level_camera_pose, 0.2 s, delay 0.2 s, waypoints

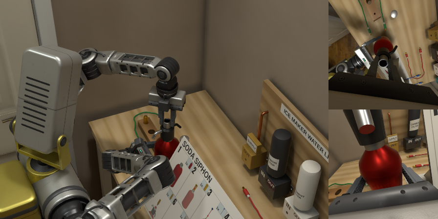R 3 1323 1358, 89 24 39, 40 0 -92, 92. L 2 1176 1358, 0 100 0, 96 0 -28, 26. Base. Camera 1450, 0 64 77, 100 1 0
R501831589589524539540500408092 L501794589500600500596500472026 B500500500

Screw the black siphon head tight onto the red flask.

R501831590589524539541500409081 L500794589500600500570500429020
